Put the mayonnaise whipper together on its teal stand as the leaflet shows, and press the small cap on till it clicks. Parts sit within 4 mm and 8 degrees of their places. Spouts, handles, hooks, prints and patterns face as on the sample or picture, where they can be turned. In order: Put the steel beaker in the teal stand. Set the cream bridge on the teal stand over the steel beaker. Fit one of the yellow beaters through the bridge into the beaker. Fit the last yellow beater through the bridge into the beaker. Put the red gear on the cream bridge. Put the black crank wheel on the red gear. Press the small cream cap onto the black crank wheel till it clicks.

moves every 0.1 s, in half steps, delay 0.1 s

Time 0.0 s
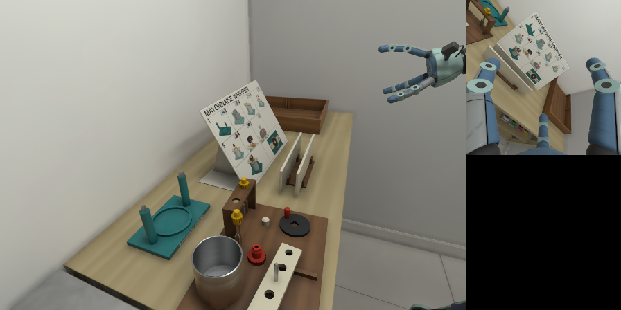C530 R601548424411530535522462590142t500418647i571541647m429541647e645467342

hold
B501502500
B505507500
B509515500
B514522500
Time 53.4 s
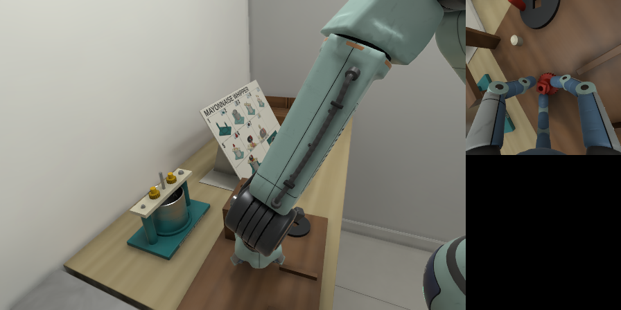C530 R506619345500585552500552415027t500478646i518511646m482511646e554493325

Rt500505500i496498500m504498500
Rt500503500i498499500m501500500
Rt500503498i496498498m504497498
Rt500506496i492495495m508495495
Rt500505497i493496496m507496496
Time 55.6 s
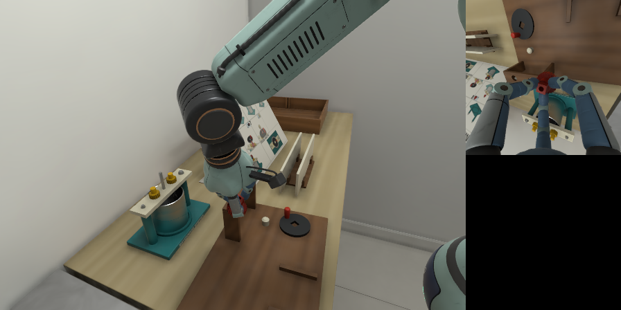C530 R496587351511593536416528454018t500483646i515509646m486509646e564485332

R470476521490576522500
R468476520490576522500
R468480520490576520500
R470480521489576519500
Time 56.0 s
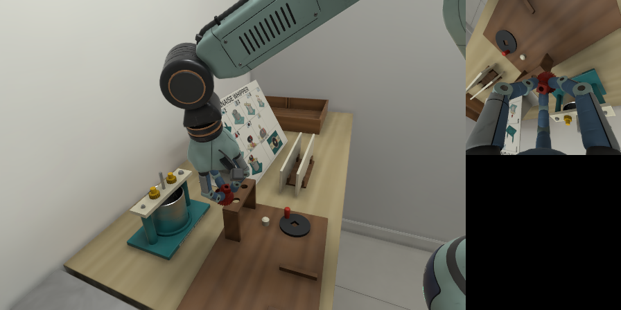C530 R489582355512597521401511508018t500483646i515509646m486509646e562487337

R467480522487576518500
R466480524485576517500
R466482524484576515500
R466482524482578514500
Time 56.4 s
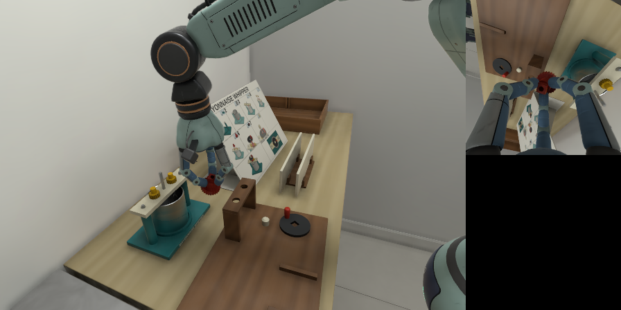C530 R482578359507600506420502560018t500483646i515509646m486509646e560490342

R465482523481576513500
R465480523481576513500i491495495m507496496
R465482523478576509500
R466482524476576508500
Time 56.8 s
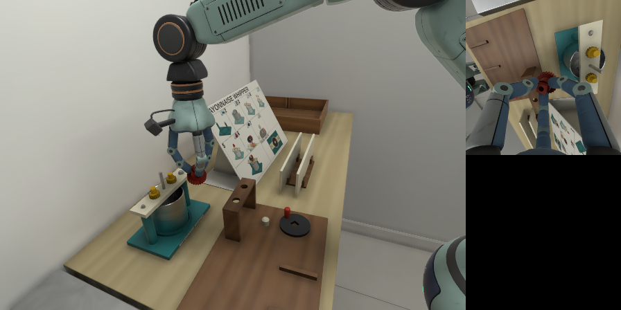C530 R474574364497600490465508593018t500483646i515509646m486509646e558493347

R464482525473574509500
R464482525470574508500
R461484526468572507500
R458486528466568506500
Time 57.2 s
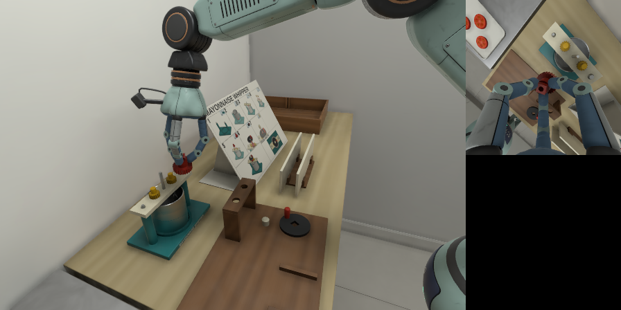C530 R466570369482595476519527594018t500483646i515509646m486508646e558496353

R448488535467564504500
R440492538470554503500
R449508531480532504500
R465524521492514503500
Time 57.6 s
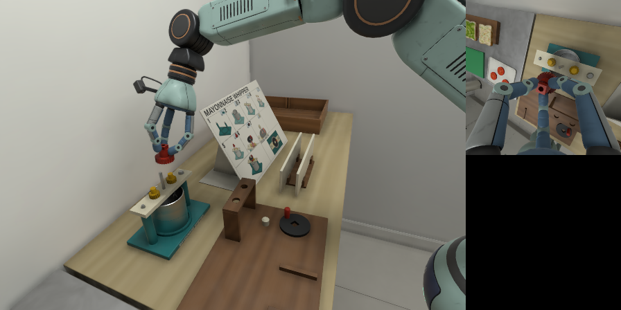C530 R454567375466588466557548567018t500483646i515509646m486508646e554503360

R481532511t500505498i493495497m506497498
R492530503t500504498i494496497m504498498
R498522499
R501514498
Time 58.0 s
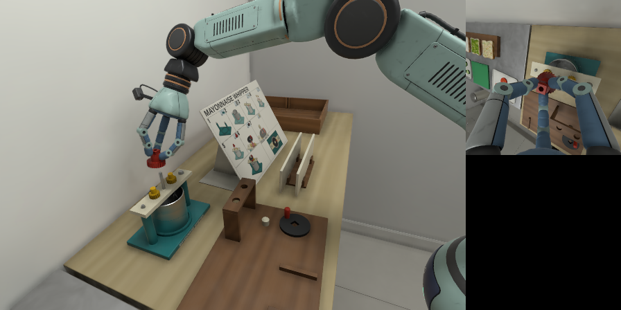C530 R449572378463586465561551561018t500483646i515509646m485509646e550509362

R501508498
R500504500
hold
hold
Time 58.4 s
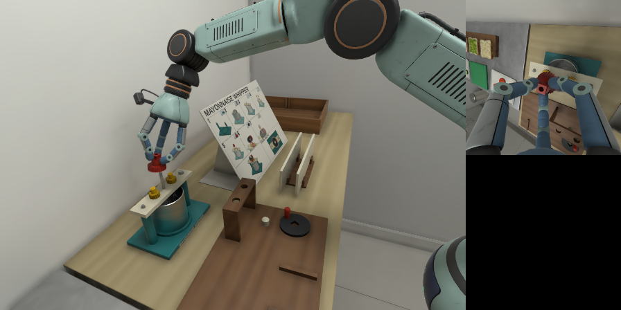C530 R449575378463586465561551561018t500483646i515509646m485509646e550509362

hold
R500502500504498495500
R500504500508496493500
R497506501511496492500
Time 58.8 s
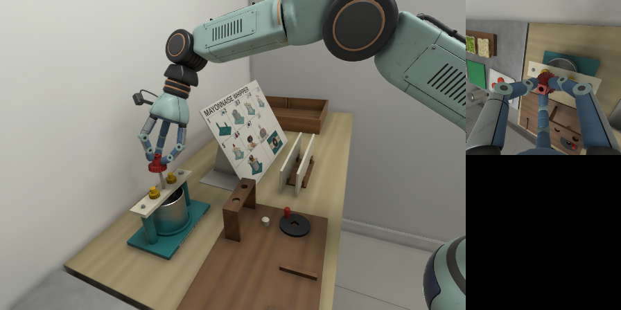C530 R449575378465587466561548563018t500483646i515509646m485509646e550510362

R497506501511496492500
R498506499511496492500
R498506499511496492500
R500506500
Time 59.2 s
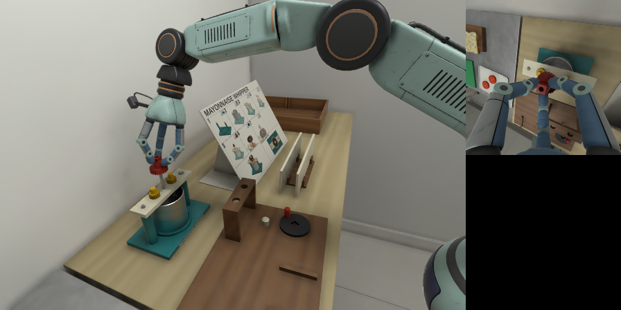C530 R449577378472592472561539568018t500483646i515509646m485509646e547513361

R500508500
R500510500
R500512500
R500514500
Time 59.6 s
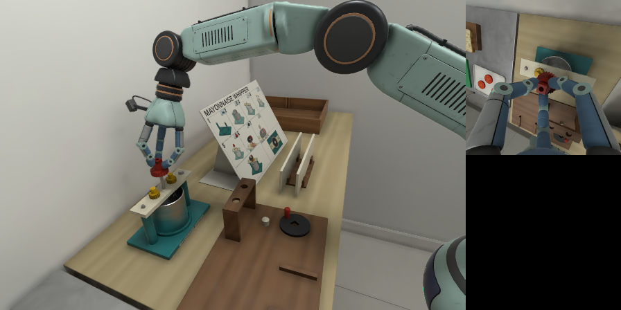C530 R449579378473593474562538569018t500483646i515509646m485509646e546514360

R500518500i494495497m505499499
R500524500
R500526500
R500526500
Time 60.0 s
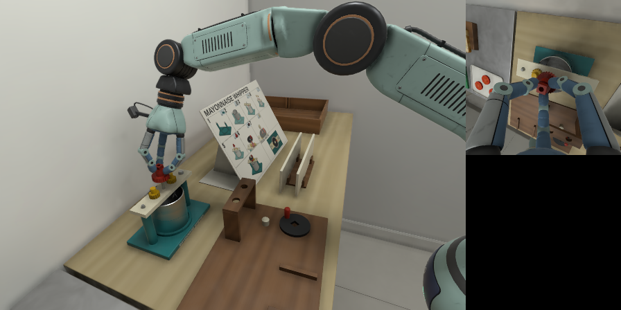C530 R449583378473593474562538569019t500483646i515509646m485509646e546514361

R500526500
R499526502
R499524502
R500518500
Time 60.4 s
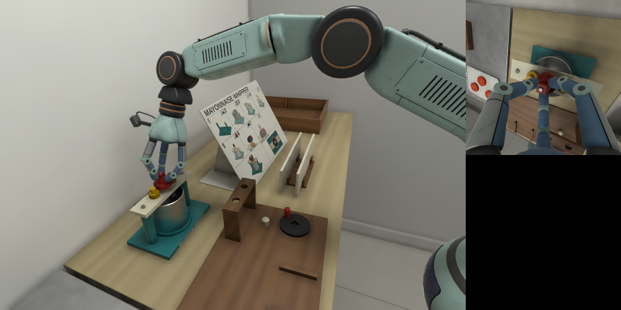C530 R449589378473593474562538569018t500483646i515509646m485509646e545516361

R500512500
R500506500
hold
Ri492495496m506497497
Rt501506498i491494496m507497497
Rt500505498i493495496m506497497
Rt500502499i498499499m502499499
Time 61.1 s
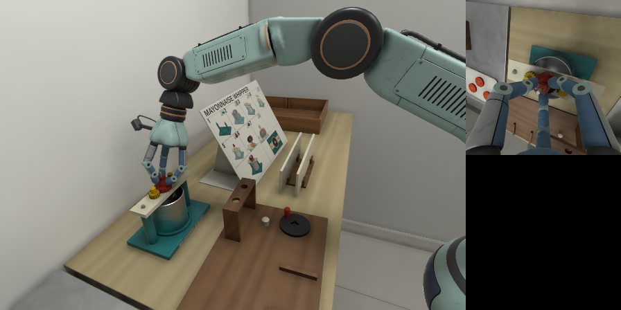C530 R449590378473593474562538569019t500482646i516509646m485509646e545516361

Rt500499500i501501500m499501500
Rt500497500i503502500m497502500
Rt500496500i503502500m497502500
hold
Rt500499500m497502500
Rt500499500
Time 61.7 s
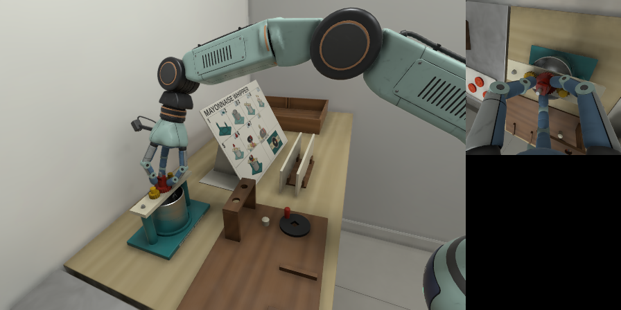C530 R449591378473593474562538569026t500478646i518511646m483510646e545516361

Ri501500500
hold
hold
R500486500t500497500i503502500m497502500
R502472501t500499500i500501500m499500500
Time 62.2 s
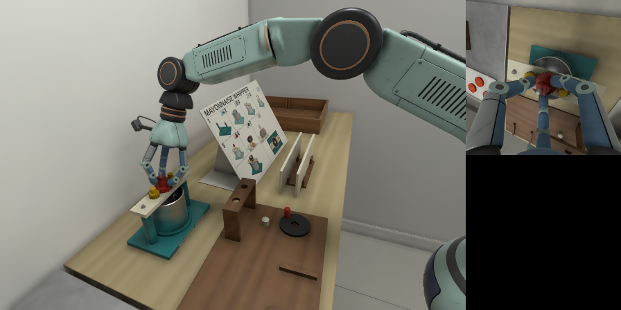C530 R449591378473593474562538569029t500478646i519511646m481512646e545516361

R512462499500502500500t500504499i495497498m505497498
R527460500496508498500t500502501i498499501m502499501
R555468500486520498500t500504499i494497498m506497498
R584482500476534495500t500499501i502501501m498501501
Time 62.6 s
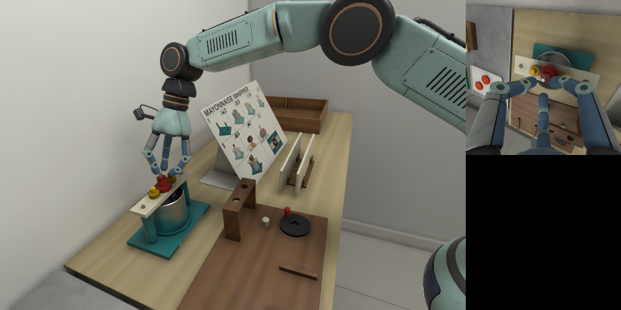C530 R453583378472592473565539566026t500479646i518510646m482511646e548511360

R602496500464552492500i502501501m498501501
R609508499457568488500
R607516498456576485500m499500501
R606522496455580483500
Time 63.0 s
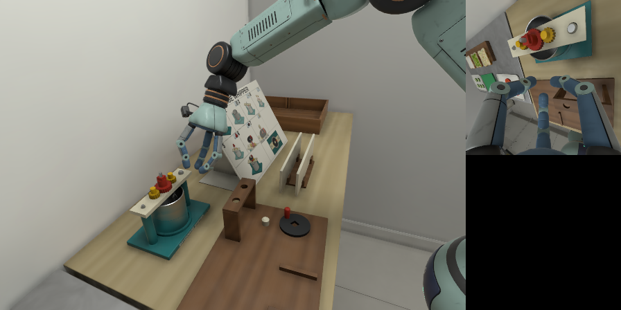C530 R475582378464585462586546520027t500478647i519511647m481511646e563494361

R602524496458578482500
R599526497460578481500
R597528496462578477500
R596530495463578476500
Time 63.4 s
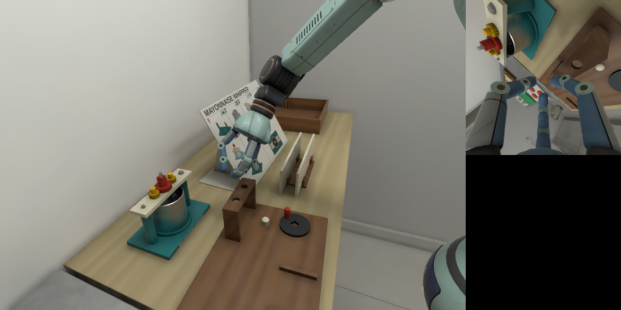C530 R497587378451579463583531454028t500478647i519511647m481511647e578483359

R590530497466578475500
R588534496468578474500
R588542496472572475500
R586550497479558479500
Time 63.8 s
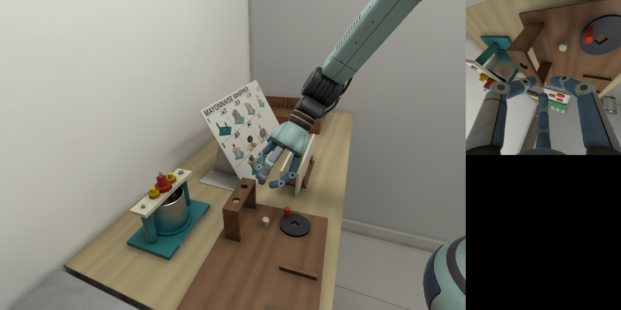C530 R517594378446580474544500410028t500478647i519511647m481511647e588477355

R565556498486534487500
R540554499495514493500
R520544501499504497500
R506532501
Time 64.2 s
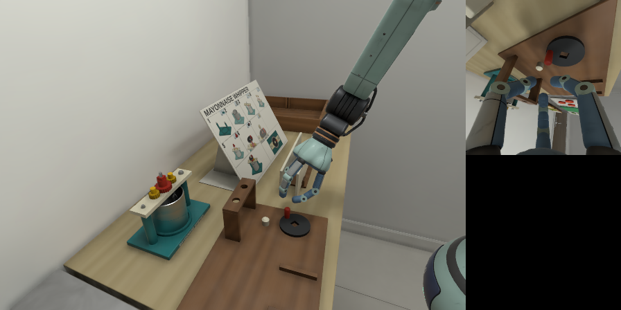C530 R529606378447582479522490403028t500478647i519511647m481511647e590477358

R501520498
R498512499
R498508499
hold
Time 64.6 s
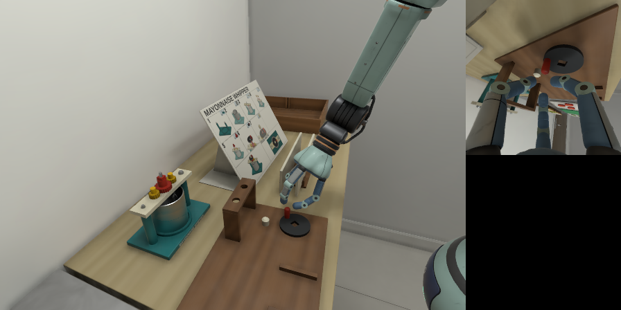C530 R530610378447582479522490403028t500478647i519511647m481511647e587479361

hold
R500500500
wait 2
R500512500
R500524500501502498500
R499532502
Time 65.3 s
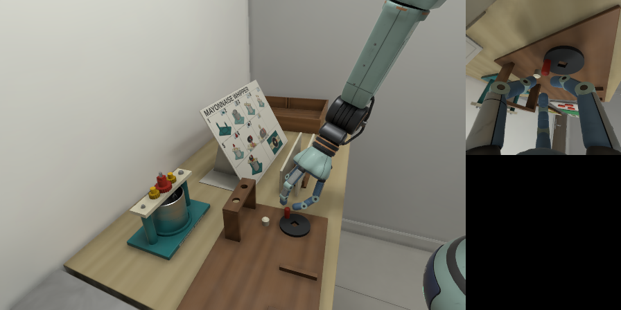C530 R530611377447582479523490403028t500478647i519511647m481511647e586480362

R499534502t500501500i499499500m501499500
R502530501t500505498i494497497m506497497
R502520501t500503500i497498500m503498500
R500508500t500505498i493496497m507496497
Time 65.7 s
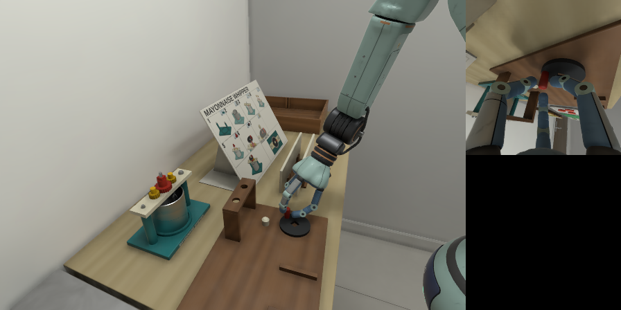C530 R530618378448583480522490403024t500480646i517510646m483510646e582484366

Rt500500501i500500501m500500501
Rt500504499i495497498m505497498
Rt500507497i492495496m509495496
Rt500512494i486492492m514492492
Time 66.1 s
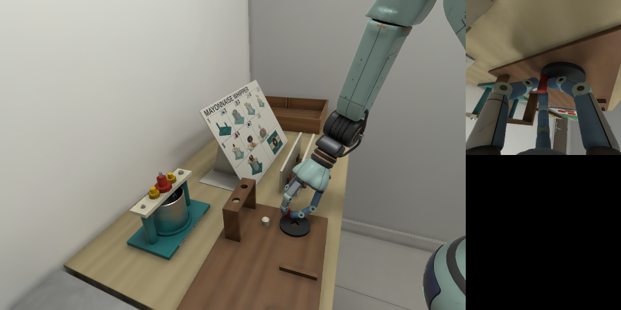C530 R530619378448583480522490403016t500483646i513508645m486508645e581485367

Rt500512494m514492492
Ri487492492
hold
hold
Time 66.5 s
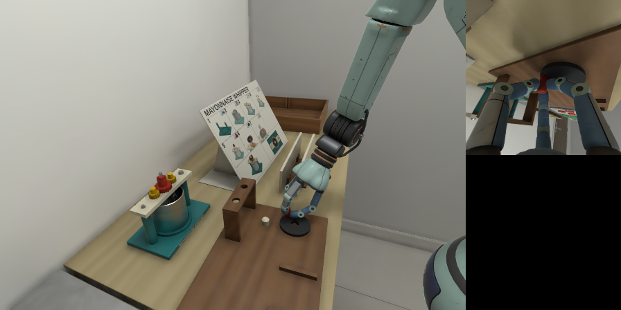C530 R530619378448583480522490403012t500485645i512507644m489507645e581485367

R500488500
R500472500
R500452500
R500436500502498501500i486492491m512491492
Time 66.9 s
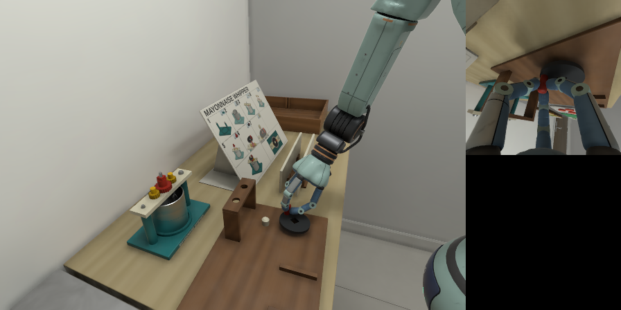C530 R530615378448583480521490403011t500485645i512507644m489507644e583483365

R494422499505490503500t500513494i484491490m513491491
R487414500512476503500
R475424501522456509500
R467444504531440510500
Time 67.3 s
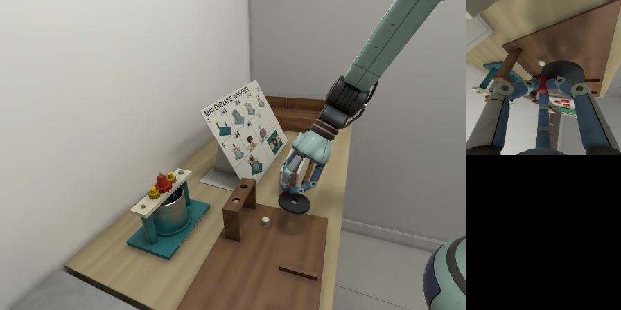C530 R527598378448583480534498406011t500485645i511507644m490507644e592475354

R466458506534432512500
R469468505535430515500
R471476504535432515500
R471478501533432514500
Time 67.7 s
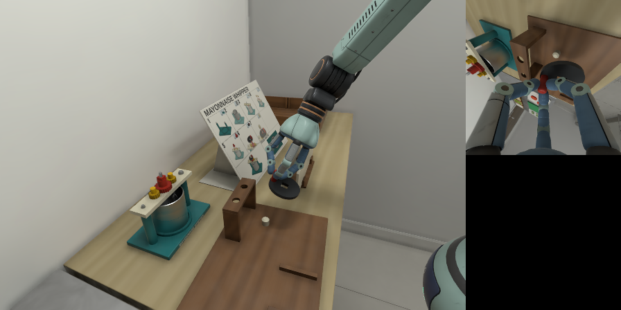C530 R520589379452584475574524437011t500485645i511507644m490507644e594473351

R470480503533432514500
R470480503535432515500i485490490m513491492
R470480503534430516500
R470482503532432516500
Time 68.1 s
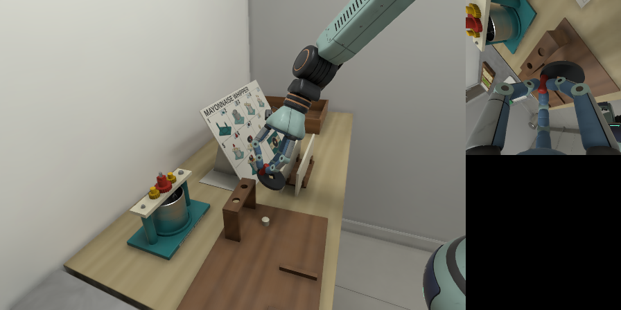C530 R514585379456586474590543489011t500485645i511507644m490507644e591474351

R467484504533432514500
R468484502533432514500
R467482504535430515500
R468482502535430515500
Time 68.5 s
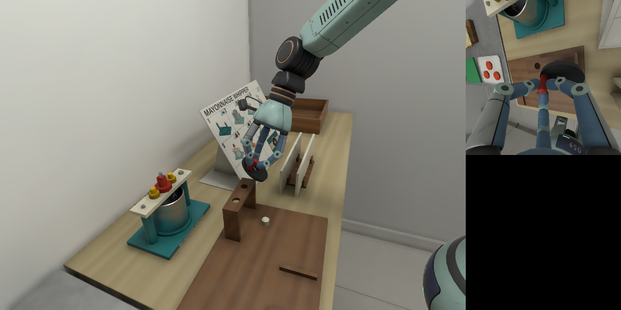C530 R507581380461588474575547545011t500485645i511507644m490507644e588476352

R468484502533432514500
R465486503532432511500
R465486503534430512500
R466486501532430511500
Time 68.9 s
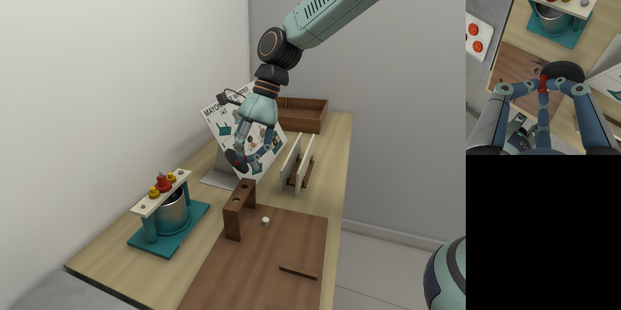C530 R500578380465591477536536586011t500485645i511507644m490506644e585477352

R465486503532430511500
R465486503532430511500t500513493i486489490m512490492
R465488503535430510500
R466488501534432508500
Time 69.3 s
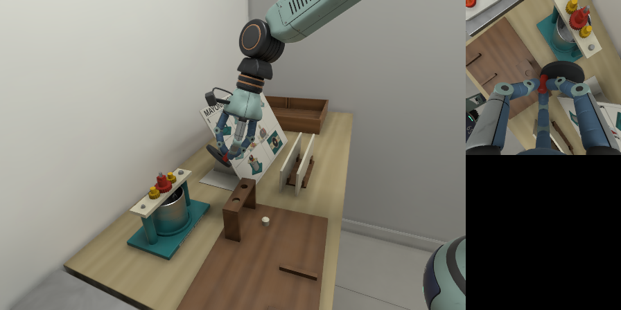C530 R492575381469593482483513598011t500485645i511507644m489506644e580479352

R466486501534430508500
R463486502534430508500
R463486502535430506500
R463486502535430506500
